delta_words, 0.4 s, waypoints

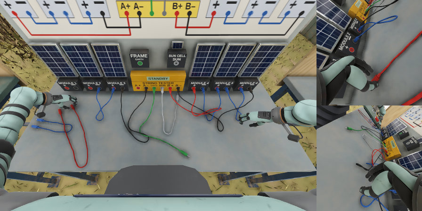R 410 542 277, 6 99 13, -91 0 42, 26, tips 12 20 104, 18 58 105, 3 58 105. L -493 605 421, -6 99 13, -76 4 -65, 26, tips 13 -20 104, 18 -58 106, 4 -59 106. Base. Head 0 54. Camera 631, 0 82 57, 100 0 0

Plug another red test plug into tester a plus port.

R right 0 tipaway 0 close 1t500500500 L down 13 tipaway 0 open 1i500500500m500500500 B500500500
